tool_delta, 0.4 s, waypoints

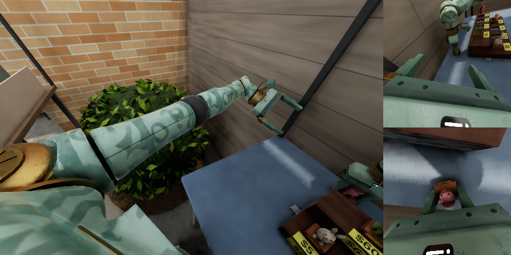R 543 475 169, -1 100 0, -71 -1 70, 46. L 360 302 368, 74 31 -59, -66 47 -58, 110. Base. Camera 1280, 0 68 73, 100 0 0

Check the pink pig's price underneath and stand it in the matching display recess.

R501500492500500500490 L499500500501500500500 B500500500
